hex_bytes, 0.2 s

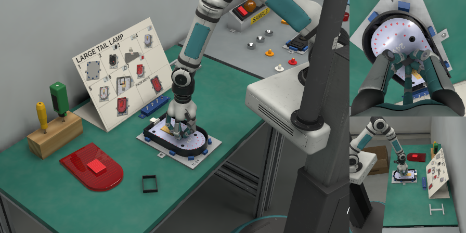R 41 1095 1297, -1 100 -1, -78 0 62, 17, tips 0 -17 146, 20 -7 148, 8 14 146, -8 14 146, -20 -7 147. Base. Camera 1140, 1 62 79, 100 -2 0

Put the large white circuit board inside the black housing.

800800800800800800DF38007D47FC8277EF7FE8138298097E18298097DE7EF7FA800800800
